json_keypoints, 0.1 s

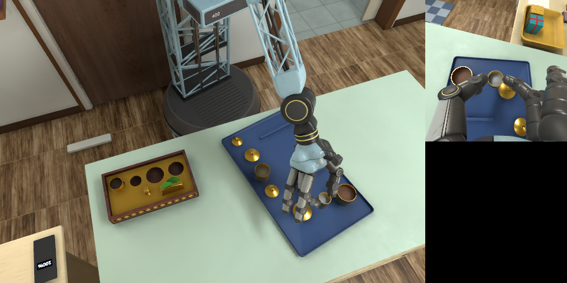R 953 -208 104, 67 -6 -74, -5 -100 3, 29, tips 0 -29 175, 30 109 169, 0 24 178, -30 108 170. Camera 1081 -630 948, -46 26 -85, 54 84 -3
{"arm": {"points": [873.4, -200.3, 193.8, 954.5, -183.2, 103.6, 951.9, -232.2, 105.3], "thumb": [0.0, -28.6, 175.2], "index": [30.3, 109.5, 169.2], "middle": [0.0, 23.9, 177.6], "ring": [-30.3, 108.0, 169.6]}}

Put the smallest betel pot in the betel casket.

{"arm": {"points": [855.4, -216.1, 243.6, 936.4, -209.1, 153.7, 933.3, -243.4, 154.8], "thumb": [0.0, -17.5, 171.6], "index": [30.3, 105.5, 171.2], "middle": [0.0, 7.8, 171.9], "ring": [-30.3, 100.0, 174.6]}}
